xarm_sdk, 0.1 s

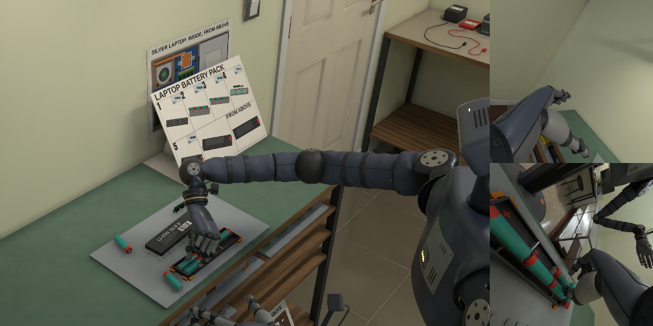R 628 -206 44, 36 44 -82, -78 63 0, 11, tips 16 29 124, 15 67 125, 6 43 74, -10 40 66, -22 39 60. L 549 205 315, 59 -79 -17, -80 -55 -22, 96, tips 15 12 123, 21 -106 124, 4 -106 125, -13 -107 122, -28 -104 102. Camera 554 958 1113, -2 -83 -55, -100 -1 7
right.set_servo_cartesian([628.4, -206.5, 43.8, -179.7, 34.6, -128.6])
right.set_gripper_position(97)
right.move_thumb(15.5, 29.4, 124.2)
right.move_index(15.1, 67.3, 125.4)
right.move_middle(6.2, 43.5, 74.2)
right.move_ring(-10.1, 40.2, 66.1)
right.move_little(-21.6, 39.3, 59.8)
left.set_servo_cartesian([549.3, 205.3, 314.5, -126.5, -73.7, -107.7])
left.set_gripper_position(850)
left.move_thumb(15.0, 12.0, 123.1)
left.move_index(21.1, -105.6, 124.2)
left.move_middle(4.0, -106.2, 125.3)
left.move_ring(-12.6, -106.9, 121.5)
left.move_little(-28.2, -104.4, 102.2)

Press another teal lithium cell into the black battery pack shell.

right.set_servo_cartesian([640.9, -212.3, 54.2, -179.9, 38.0, -134.7])
right.set_gripper_position(220)
right.move_thumb(16.9, 16.0, 124.5)
right.move_index(14.8, 68.6, 125.4)
right.move_middle(6.2, 43.3, 74.2)
right.move_ring(-10.2, 39.5, 66.2)
right.move_little(-21.4, 39.4, 59.8)
left.set_servo_cartesian([549.8, 204.5, 314.6, -126.6, -73.7, -107.6])
